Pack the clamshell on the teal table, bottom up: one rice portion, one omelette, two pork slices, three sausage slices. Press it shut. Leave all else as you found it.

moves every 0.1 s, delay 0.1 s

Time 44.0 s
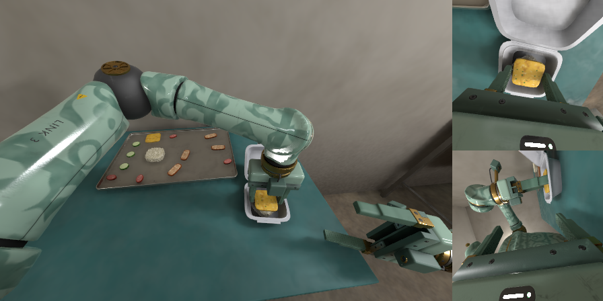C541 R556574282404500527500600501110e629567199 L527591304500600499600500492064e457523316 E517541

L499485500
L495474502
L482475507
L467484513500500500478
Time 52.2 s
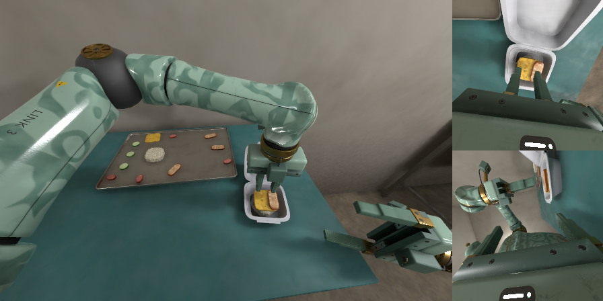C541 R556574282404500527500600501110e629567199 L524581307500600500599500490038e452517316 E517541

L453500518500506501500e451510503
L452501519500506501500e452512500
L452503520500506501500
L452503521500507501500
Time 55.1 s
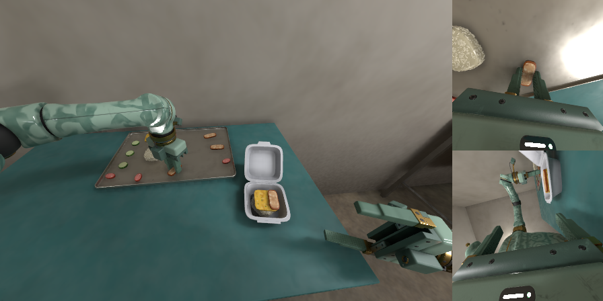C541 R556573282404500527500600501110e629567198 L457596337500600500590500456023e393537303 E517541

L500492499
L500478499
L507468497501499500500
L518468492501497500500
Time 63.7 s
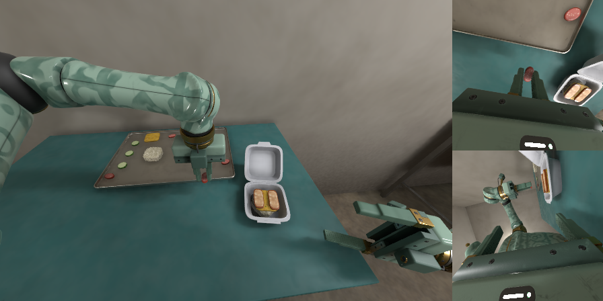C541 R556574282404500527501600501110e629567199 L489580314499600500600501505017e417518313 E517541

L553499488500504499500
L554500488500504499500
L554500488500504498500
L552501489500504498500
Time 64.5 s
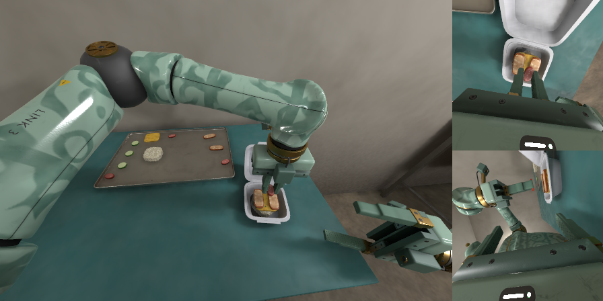C541 R556574282404500527500600501110e629567199 L530580304499600500600501494017e459517314 E517541

hold
hold
L500500500
hold
hold
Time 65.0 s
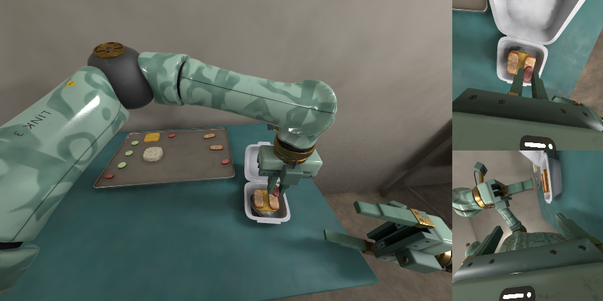C541 R556574282404500527500600501110e629567198 L531580304500600500600500494017e460517314 E517541

L500508500
L501516499
L501518499
L500513499
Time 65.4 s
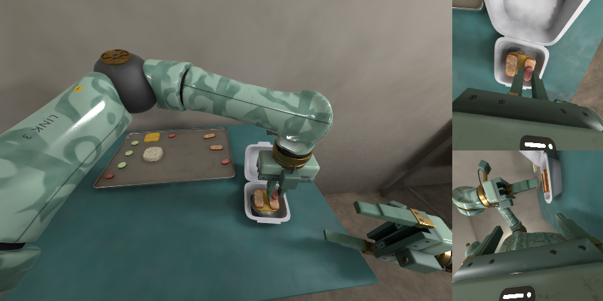C541 R556574282404500527500600501110e629567198 L532585304500600500600500494017e461519314 E517541

L500507499
L500502499500500500506
hold
hold
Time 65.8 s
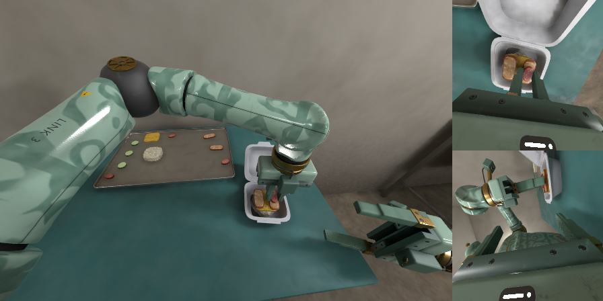C541 R556574282404500527500600501110e629567198 L532587304500600500600500494023e461521315 E517541

hold
L498498500
L494488501500502500500
L486478503500504500500
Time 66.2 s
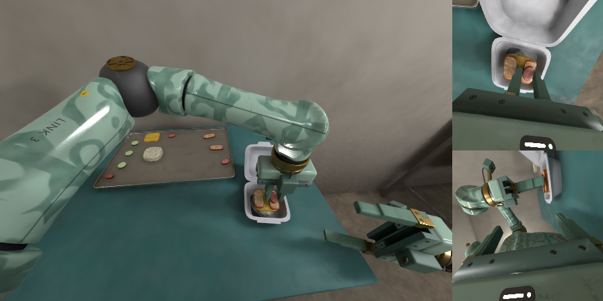C541 R556574282404500527500600501110e629567198 L531587304500600500600500493023e461521315 E517541

L470481505500508500500
L455491507500513500517
L448498509500515500500
L447500510500515500500
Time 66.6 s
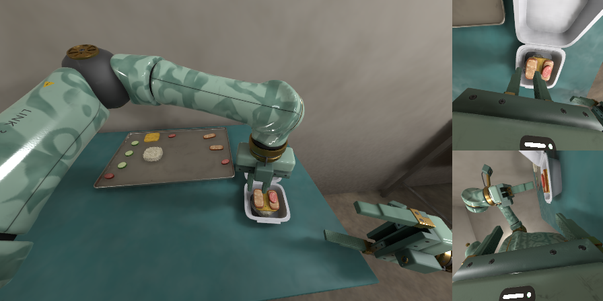C541 R556574282404500527500600501110e629567198 L517581306500600501598500479039e449518316 E517541

L448500509500514501500e447512500
L450501509500514501500
L453502508499515501500
L454502508499517501500
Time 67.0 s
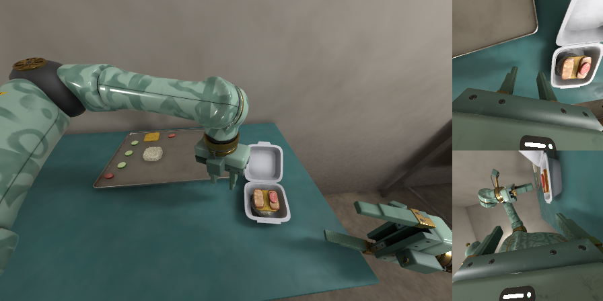C541 R556574282404500527500600501110e630567198 L496581310501600501591499459040e426522316 E517541

L453502508500518501500
L451503509500518501500
L450503509500518501500
L449503510500518501500
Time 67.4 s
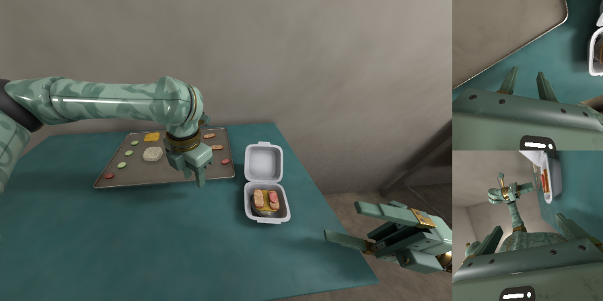C541 R556573282404500527500600501110e630567198 L477582314501600500578499437040e406527310 E517541

L449503510500518501500
L449503510500518501500
L449503509500518501500
L449503509500518501500
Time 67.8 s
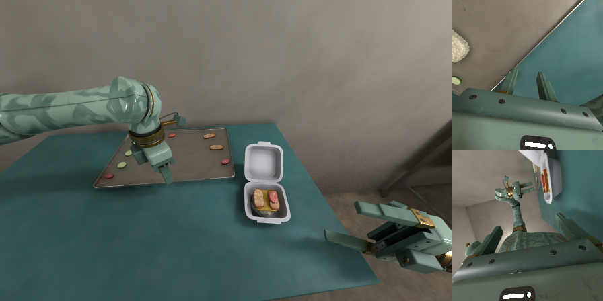C541 R556573282404500527500600501110e630567198 L456583318501600500559499419040e388533299 E517541

L449503510500518501500
L449503510500518501500
L449503509500518502500
L450503509500518501500
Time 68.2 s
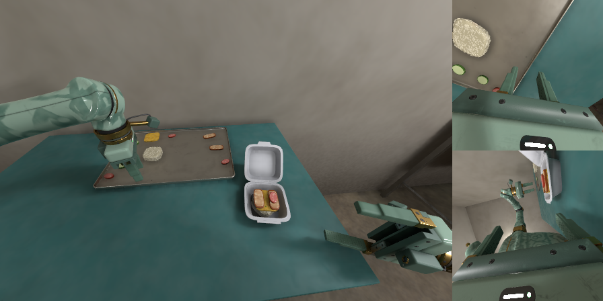C541 R556573282404500527500600501110e630567198 L435584322501600500536499407040e375537284 E517541

L450503509500518501500
L451502509500517501500
L457502508500515501500
L466502506500512501500
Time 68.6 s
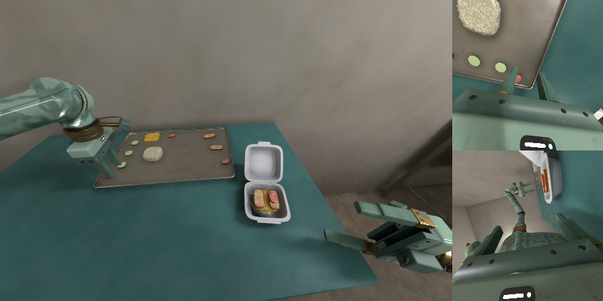C541 R556573282404500527501600501110e630567198 L414585326500600500511500401040e369538272 E517541

L481501503500507501500
hold
hold
hold
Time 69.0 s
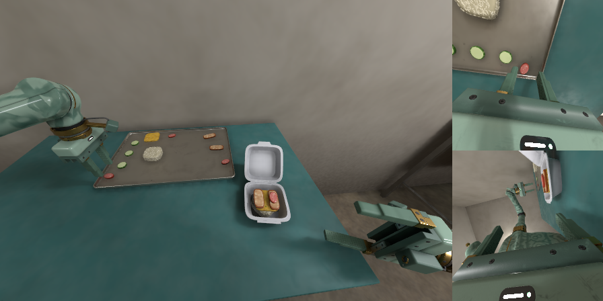C541 R556573282404500527500600501110e630567198 L407586328500600500502500400040e367538268 E517541

hold
L498502501501495500493
L495504502501491500500
L494506502500490500500
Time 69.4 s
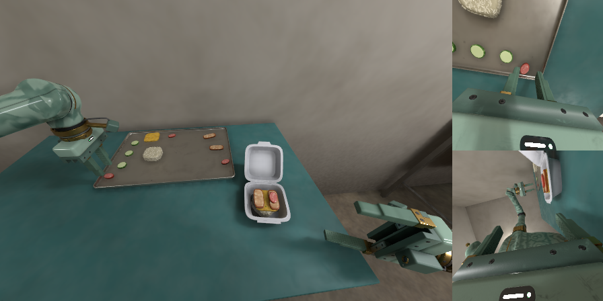C541 R556573282404500527500600501110e630567198 L407587328500600500507500400033e367538268 E517541

L495508502500490500500
L497512501
L498516500
L499518500
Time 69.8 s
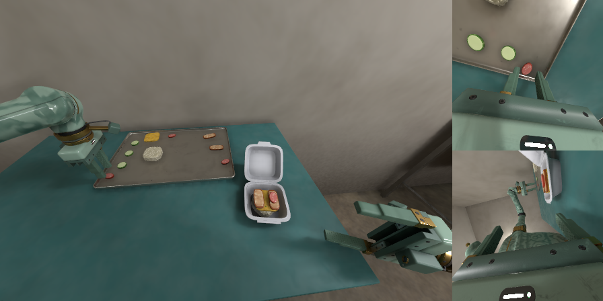C541 R556573282404500527500600501110e630567198 L405591329500600500518500402033e367538267 E517541

L500517500
L500510500
hold
L500500499
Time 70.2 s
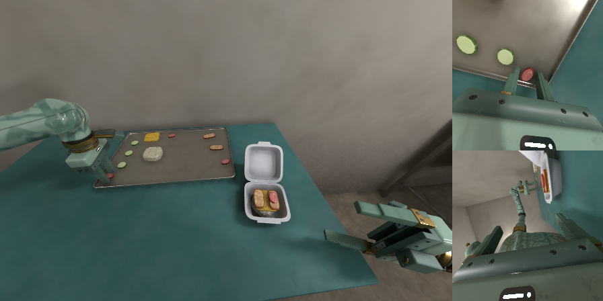C541 R556573282404500527501600501110e630567198 L405597329500600500518500402033e367539267 E517541

L500500499500499500486
hold
hold
hold
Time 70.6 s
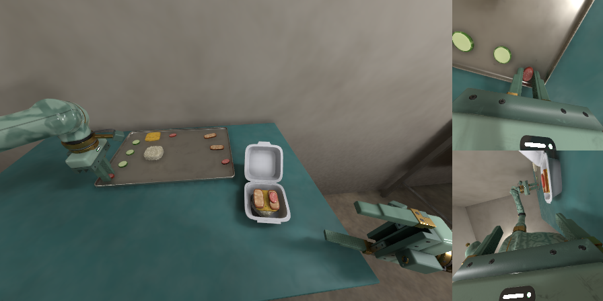C541 R556574282404500527501600501110e630567198 L405597329500600500518500402019e367539267 E517541

L500497500
L501484500
L503471499
L512468497500496500500
L524473495500492500500
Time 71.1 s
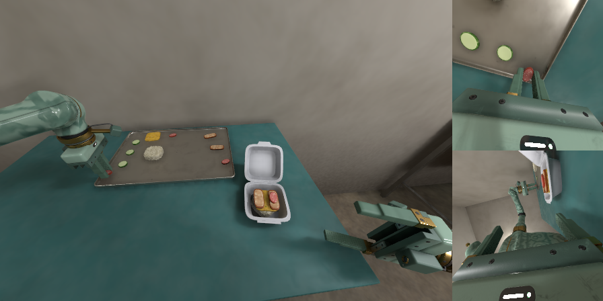C541 R556573282404500527500600501110e630567198 L406591329500600500518500402019e367538267 E517541

L539484493500487500500
L550492490500484499500
L555496489500482499500e514497530
L556497489500481499500e518494533
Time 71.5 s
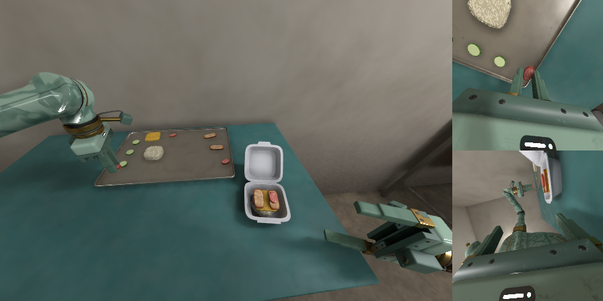C541 R556574282404500527500600501110e630567198 L420583326500600500535500406019e370538274 E517541

L555496489500481499500
L555497488500481499500
L556497488500481499500
L556497488500481499500
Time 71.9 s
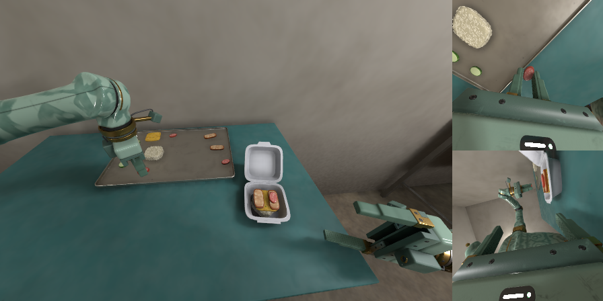C541 R556574282404500527500600501110e629567199 L444582321500600500559500419019e379536289 E517541

L556497489500482499500
L556497489500482499500
L556497489500481499500
L556496488500481499500
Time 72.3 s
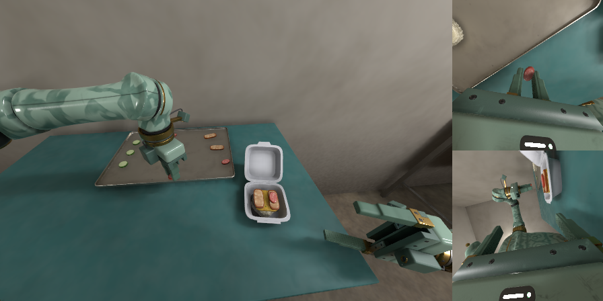C541 R556574282404500527501600501110e629567199 L467581317499600500578501437019e396531305 E517541

L556497488500481499500
L556497489500481499500
L556498489500482499500
L556499488500483499500
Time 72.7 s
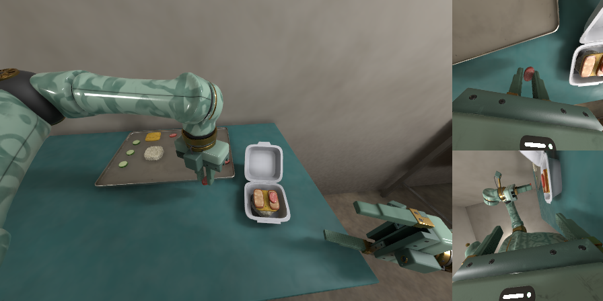C541 R556574282404500527501600501110e629567199 L490580312499600500592501461019e418524315 E517541

L556500488500484498500
L554500488500485498500
L547501490500487499500
L537501492500490499500
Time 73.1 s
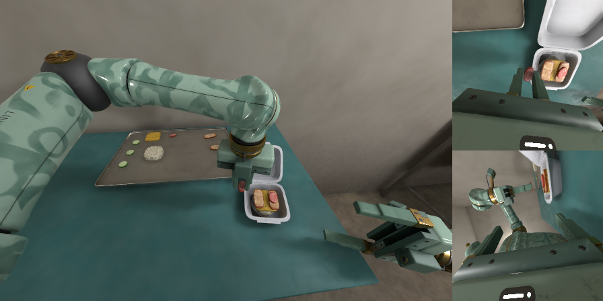C541 R556574282404500527500600501110e629567199 L513580307499600500599501484019e442519317 E517541

L522501495500494499500
hold
hold
hold
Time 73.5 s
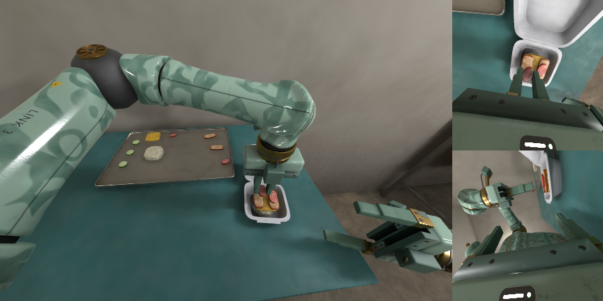C541 R556574282404500527500600501110e629567199 L523580304499600500600501493019e452518316 E517541

L500499500500500499500
hold
hold
hold
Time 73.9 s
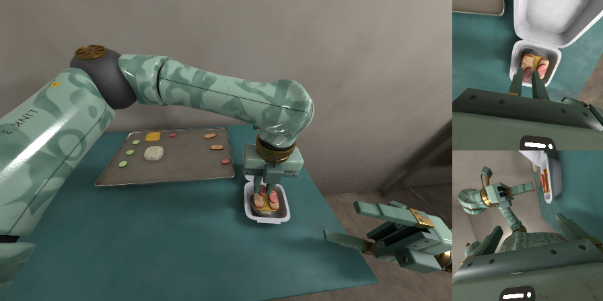C541 R556574282404500527500600501110e629567199 L523580304500600500600500493019e452518316 E517541

L500508500e501508502
L500516500e502513503
L500518500e501513503
L499514499e501510502
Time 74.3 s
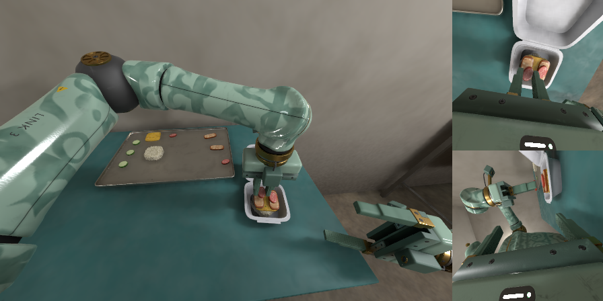C541 R556574282404500527500600501110e629567199 L523584305500600500600500493019e452521317 E517541

L499508499e501505501
L499502500501500500504e499503501
Le500501500
L499497500500500500500
